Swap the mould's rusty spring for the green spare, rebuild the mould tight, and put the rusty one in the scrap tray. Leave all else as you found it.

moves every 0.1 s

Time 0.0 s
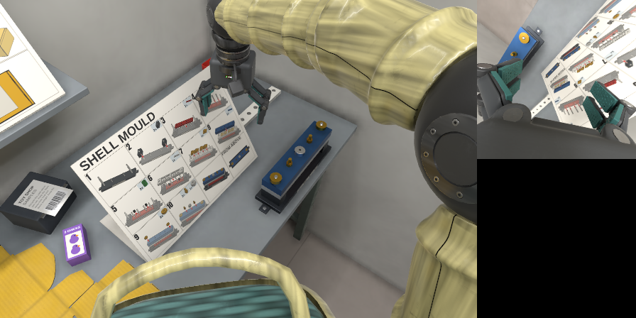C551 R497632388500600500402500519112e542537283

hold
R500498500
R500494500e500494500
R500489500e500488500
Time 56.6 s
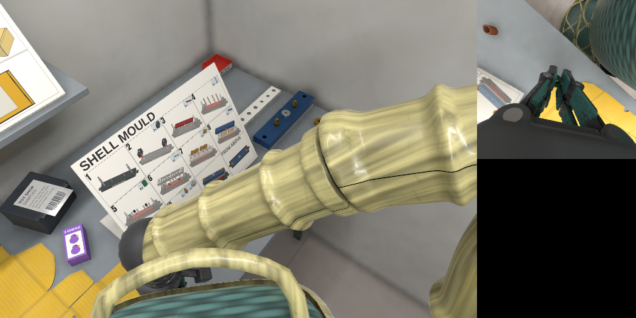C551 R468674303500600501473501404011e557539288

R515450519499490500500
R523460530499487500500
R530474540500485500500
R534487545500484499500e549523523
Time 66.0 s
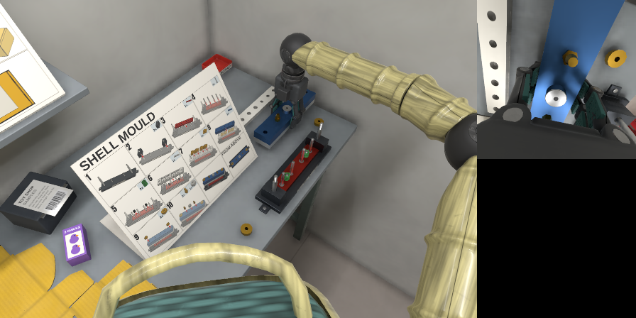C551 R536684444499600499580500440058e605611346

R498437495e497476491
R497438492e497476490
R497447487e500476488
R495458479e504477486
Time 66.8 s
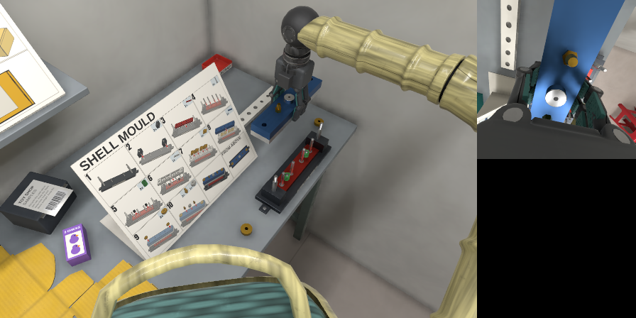C551 R533659421500600501580500439058e612593332

R506492449
R510493451
R513494454
R513496460e526498477
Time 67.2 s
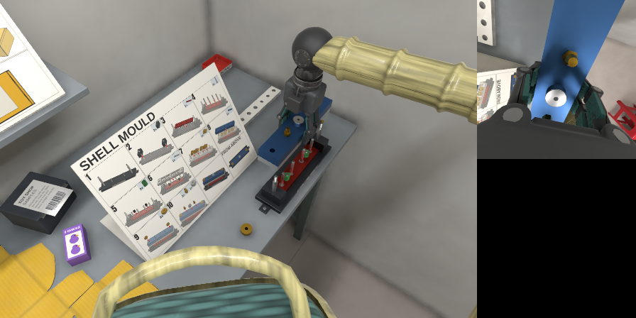C551 R538659400500600501580501440058e625589320

R509498474e518502486
R505500488e508501494
R501499496e502500498
R500497497e500500499
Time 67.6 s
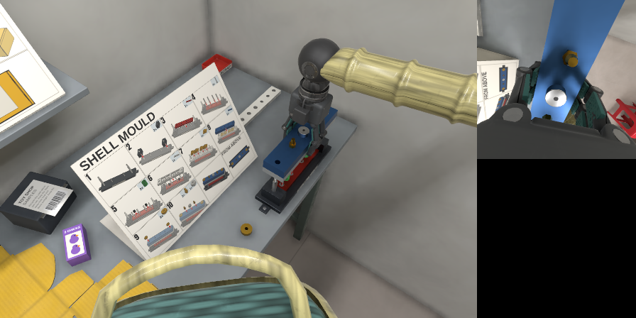C551 R540661395499600500580500440058e630590317

R500495498e500499499
Re500499499
R499494499
hold
hold
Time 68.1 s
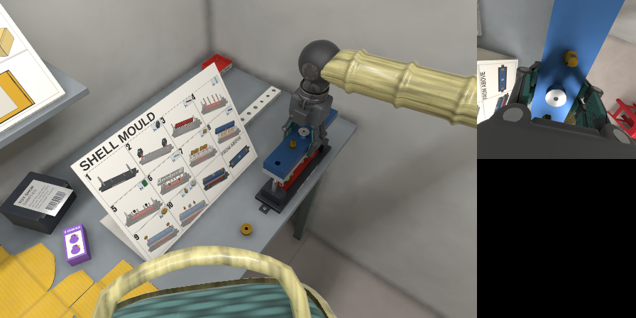C551 R540661395499600500580500440058e630591316

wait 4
R499493498
hold
hold
hold
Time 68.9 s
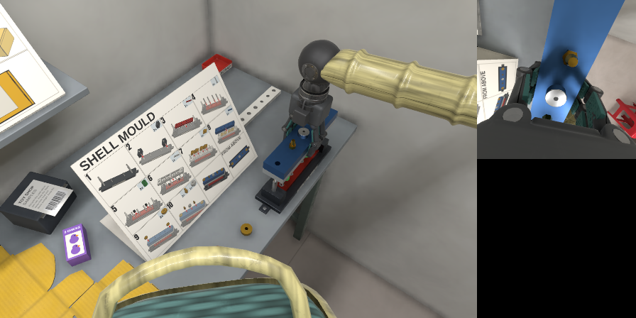C551 R540661395499600500580500440058e630590316

R500497500
R500501500
R500503500
R500503499
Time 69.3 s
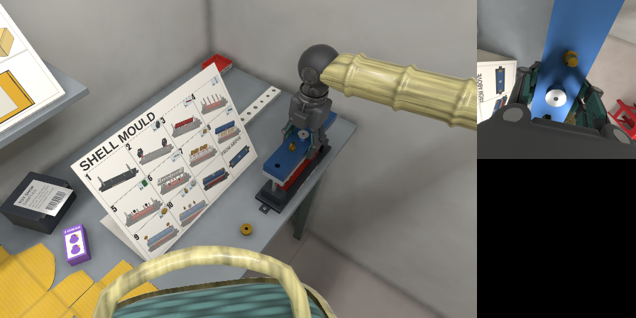C551 R540664395499600500580500440058e631591317

R500501499
R500500499
R499497499
hold
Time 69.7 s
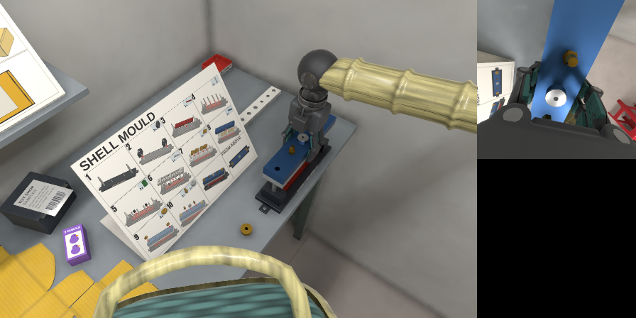C551 R540667395499600500580500440058e631592317

hold
R499500499
R500507499
R500513499
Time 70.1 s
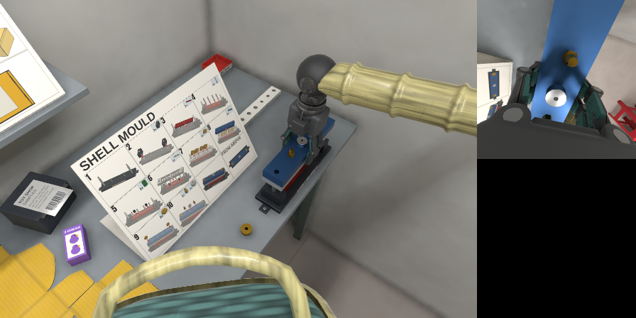C551 R540670395500600500580500440058e631593318

R500514499
R499513499
R500509499e502508505
R500505499e502507504
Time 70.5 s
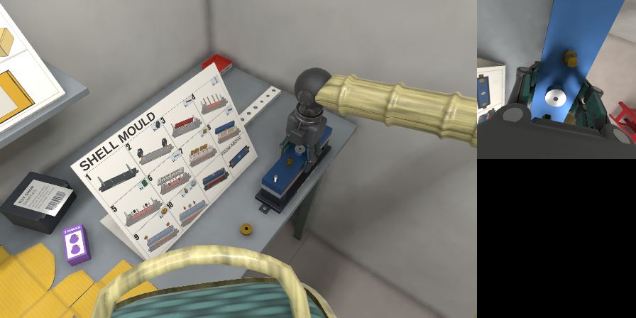C551 R540678395500600500580500440058e631596320

R499502499e500503502
R499499499e498500501
Re499500500
hold
hold
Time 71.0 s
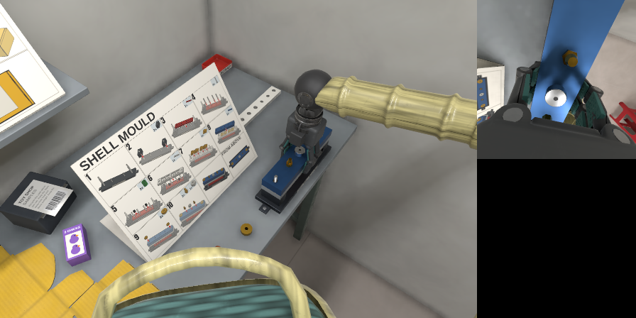C551 R540679395499600500580500440058e631597321

R500504499500500500518
hold
hold
hold
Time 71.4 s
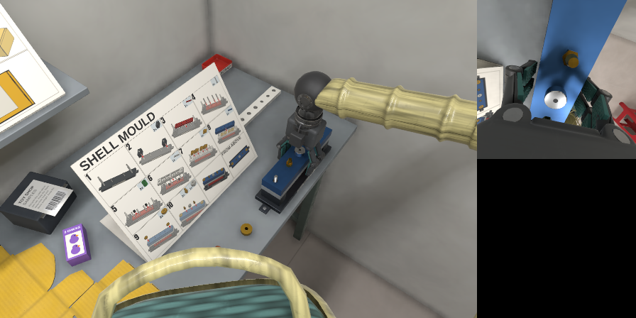C551 R540680395499600500580500440076e632597321

R499499499
R500493500
R500485500
R500473500
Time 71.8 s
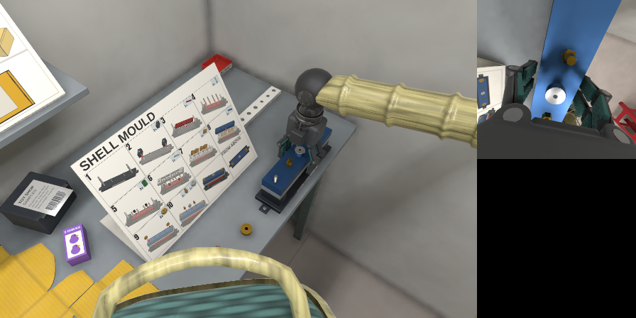C551 R540677395499600500580501440076e631596320

R500465501
R502466506500499500500
R506474514500498500472e497496500
R514483529500495500500e496505508
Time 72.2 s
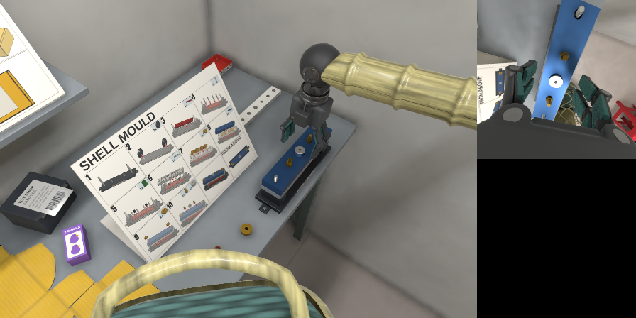C551 R541664397499600500580501441076e630591317

R520489543500491500500e493511515
R523495550500489500500e491514519
R524499552500488499500e488515521
R524503552501488499500e487517522
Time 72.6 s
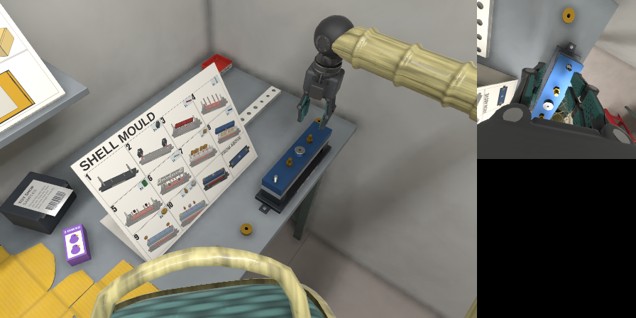C551 R551660419499600499589500454048e626597325

R523508551501488500500e486519522
R522518547501488500500e487522522
R519529540501488499500e489524521
R513536527501491499500e495523516
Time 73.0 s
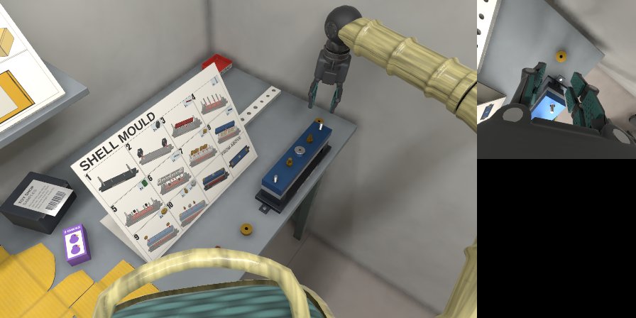C551 R561667439499600499596500471048e621607335

R507536515501494500500e500519509
R503525506502496500500e502512504
R501513502e502505501
R499506500e501503501
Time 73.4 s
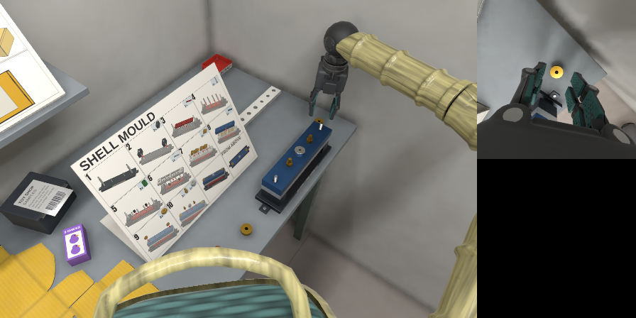C551 R563678443499600499597501478048e621613338

R499504499
R500503499
R500501500
hold
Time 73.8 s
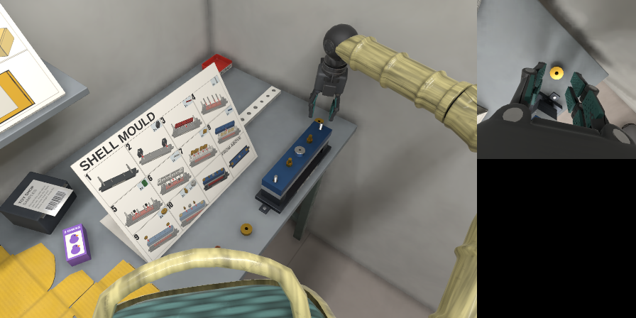C551 R563679443499600500597501477048e621613338

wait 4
R500500500
hold
hold
R500508500
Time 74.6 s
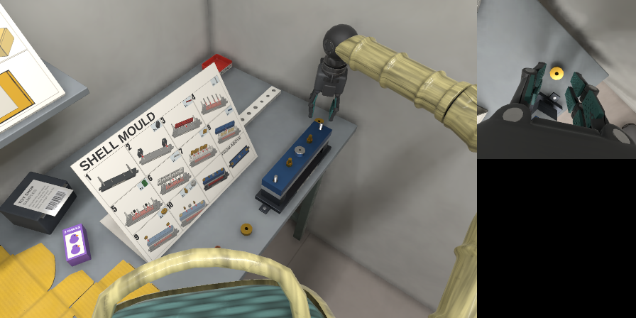C551 R563680443499600500597501477048e621613338

R500516500
R500521501
R499520500
R499516500
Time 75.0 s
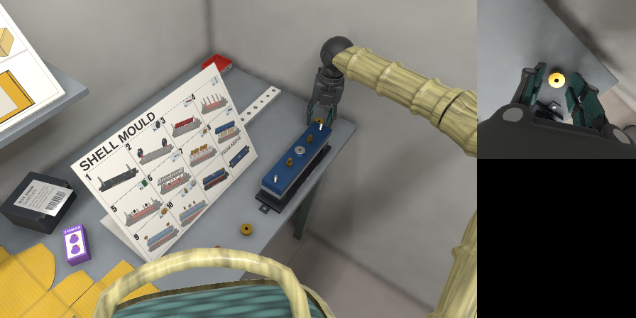C551 R563689443499600500597501478048e621616339

R500511500e502507502
R500506500e502506502
hold
hold
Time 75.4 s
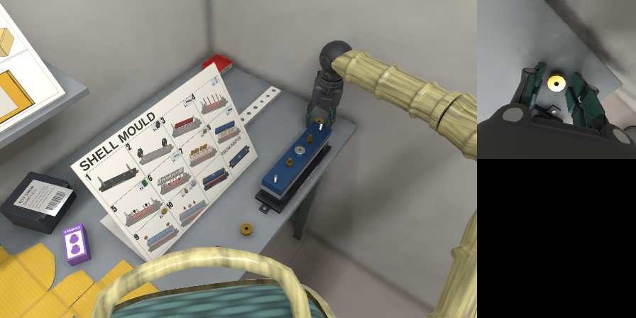C551 R563691443499600500597501478048e622618340

R500501500500500500470
hold
hold
hold
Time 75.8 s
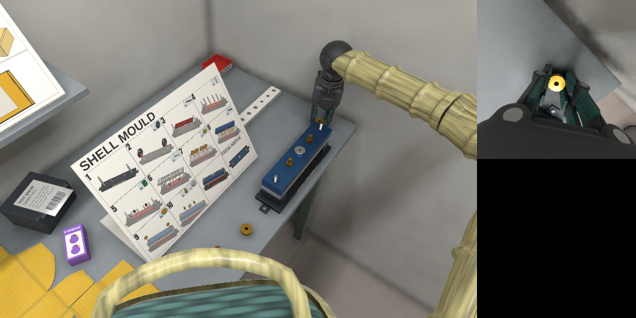C551 R563691443500600500597500477025e622618339

R498501500
hold
R499501500499500500492
hold
hold
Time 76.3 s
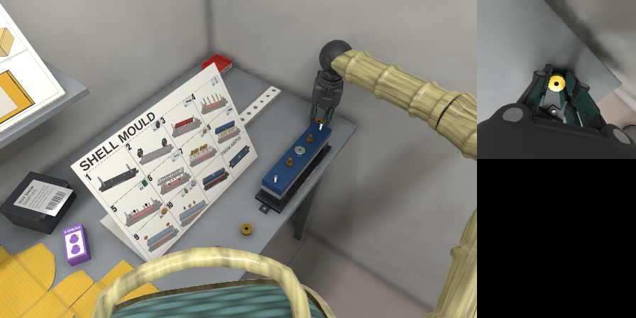C551 R563691443500600499597500477025e621618340

hold
hold
R499493500
R499482500
R499463499500498500500
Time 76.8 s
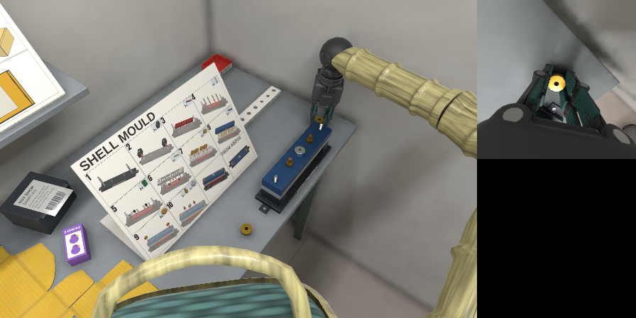C551 R563687444500600499597500477025e621616339

R499449496500496500500e498480492
R497441489500494500500e501478489
R496443481500492500500e505476485
R493455468500491500500e512477479
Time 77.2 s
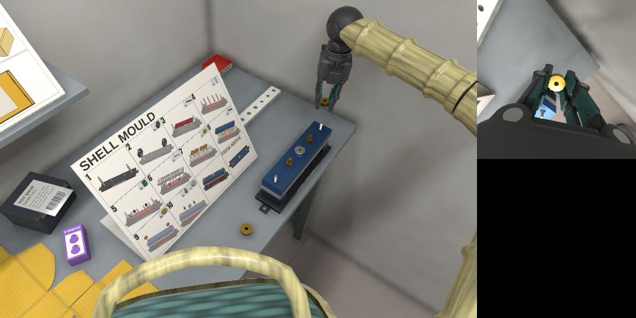C551 R562664439500600500599500486025e622606334

R491472456499492500500e519482475
R491488453499494500500e523488475
R491499456499495500500e521494479
R493505470499496500500
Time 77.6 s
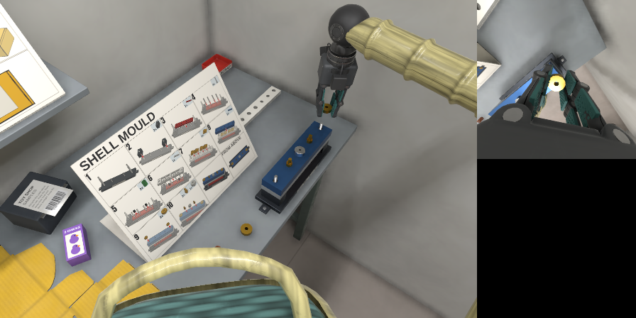C551 R558656419500600501600500496025e631600323

R496507486
R498505495
R499504496
hold
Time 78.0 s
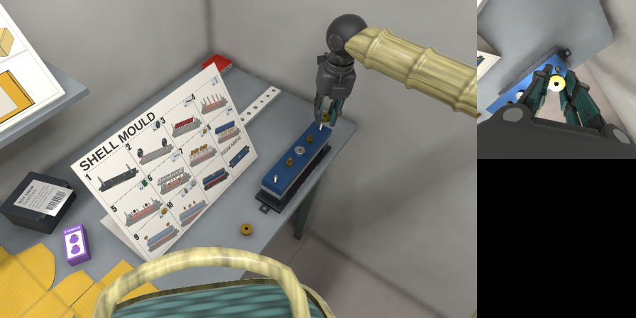C551 R557659415500600500600500498025e633601322

hold
R499500500
R499500499
hold
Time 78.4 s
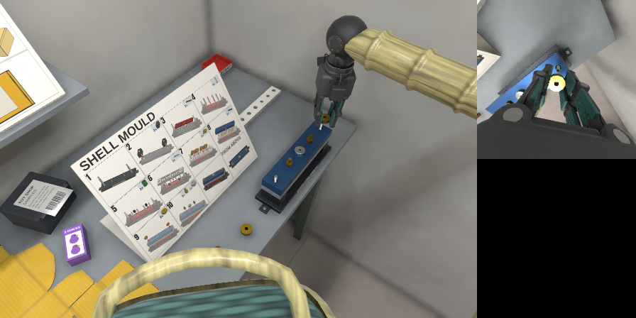C551 R557659415500600500600500498025e633601322

hold
hold
R500502504
R500504508
R499507507
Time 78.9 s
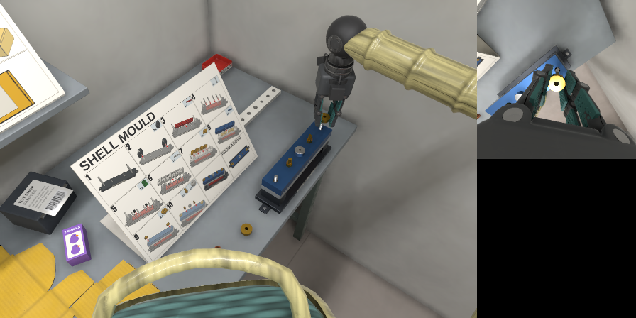C551 R557660416500600500600500498025e632601323

R499508503
R499508501
R499508501
R500508500
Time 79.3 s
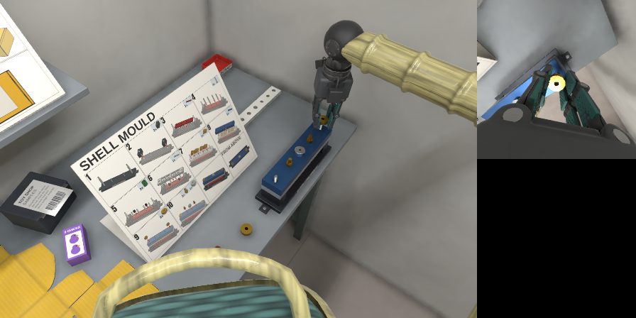C551 R557664418500600500600500498025e632602324

R500507499
R500504499
hold
hold
hold
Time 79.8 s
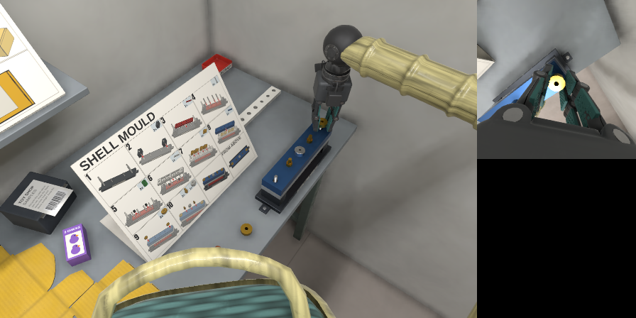C551 R557666418500600500600500498025e632603324

R500503500
R500506500
R500507500
R500506500500502500500e502506502
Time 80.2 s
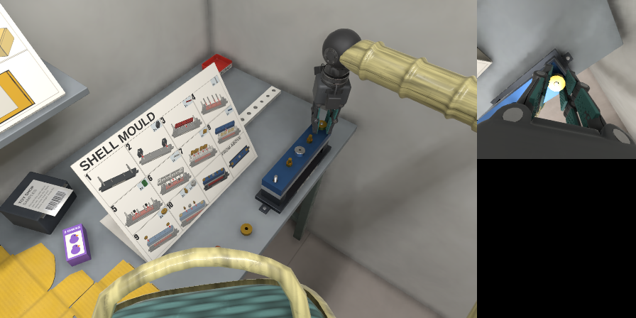C551 R557668418500600500600500498025e632604324

R499503500500510500500
R499501499500520500500
R499501499500535500500
R499501499500547500500e495488497
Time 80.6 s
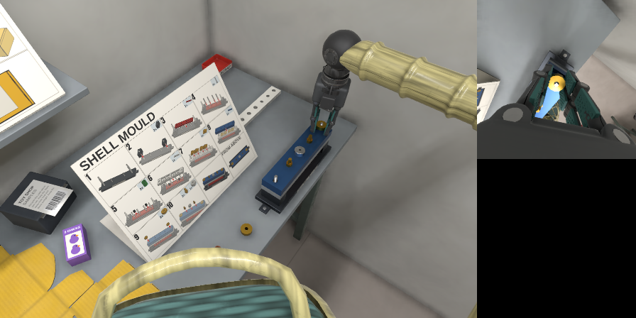C551 R557669418500600500591500458025e631602324

R499501499499551500500
R499501499499552500500e492485496
R499501499500553500500
R499501499499553500500e490483496
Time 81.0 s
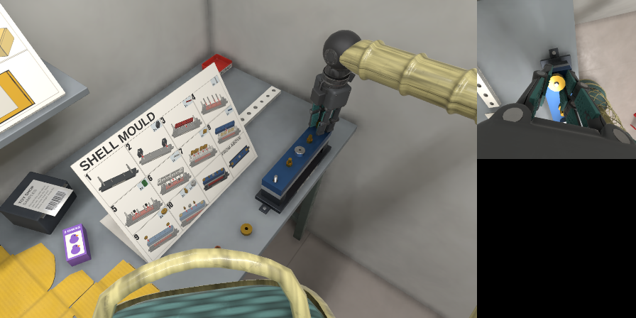C551 R557669418499600501534501406025e628595322

R499501499499553500500
R499501500499553500500e488482496
R499501499499553499500
R499501499499554499500e484480496
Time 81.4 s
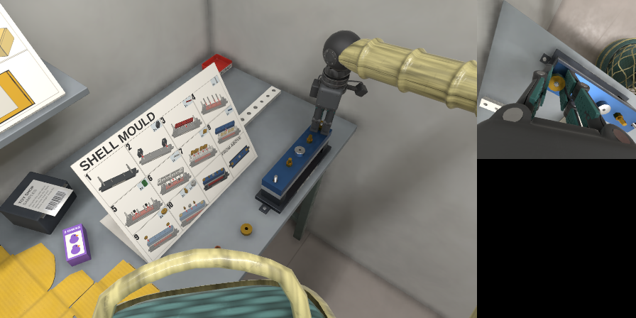C551 R557669418500600501455501411025e623586320

R499501499499555500500
R499501499499555500500e481479496
R499501499499555500500
R499501499499555500500e476478496
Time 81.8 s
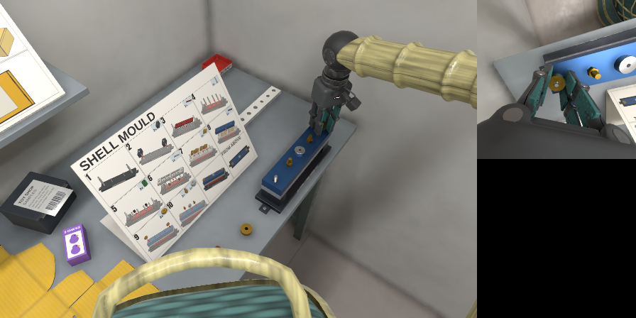C551 R557669418500600501403500474025e615577317

R499501499499555500500
R499501499499555500500e473480497
R499501499499555500500
R499501499499555500500e468480497
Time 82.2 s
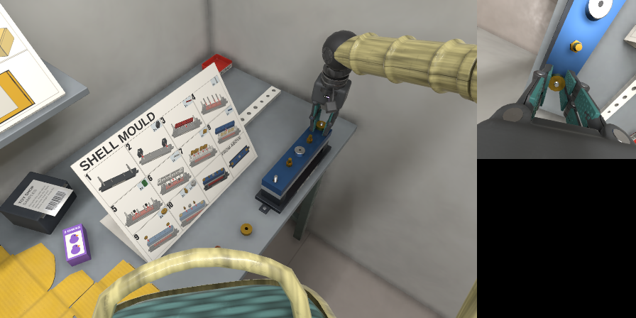C551 R557669418500600501411500546025e603568315

R499501499499555499500
R499501499499555499500e464482497
R499501499499555499500
R499501499499555500500e460485498
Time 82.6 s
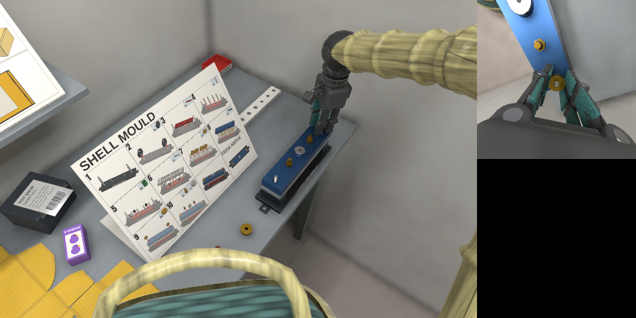C551 R557669418500600500485500599025e588560314

R499501500499555500500
R499501500499556500500e458489499
R499501500499556499500
R499501500499556499500e455493500
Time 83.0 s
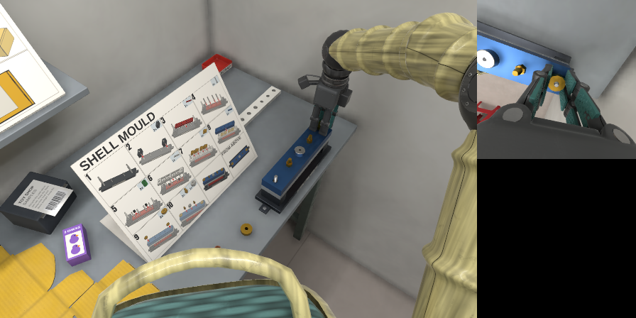C551 R557669418500600500564501577025e570555313

R499501500500547499500
R499501500500534499500
R499501500500521500500
R499501500500510500500
